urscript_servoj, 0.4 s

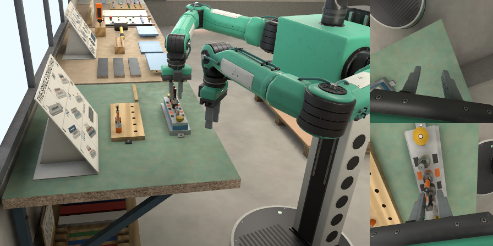R joints 98 67 -102 124 -90 85 -20, 468 -318 107, 0 0 -100, -97 24 0, 23. L joints 94 25 -87 109 95 -93 -145, 501 36 168, 0 0 -100, 76 65 1, 42. Torso joints 619. Base. Camera 1015 911 675, -39 -80 -46, -91 42 4
servoj([1.7131, 1.1738, -1.7726, 2.1568, -1.5660, 1.4798, -0.3547]) # right
rq_move(202) # right
servoj([1.6442, 0.4386, -1.5251, 1.9055, 1.6515, -1.6240, -2.5351]) # left
rq_move(158) # left
set_torso([0.619])
set_base([0.000, 0.000, 0.0000])

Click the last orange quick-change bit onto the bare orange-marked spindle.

servoj([1.7323, 1.1754, -1.7558, 2.1566, -1.5394, 1.5069, -0.3575]) # right
set_base([0.000, 0.000, 0.0001])
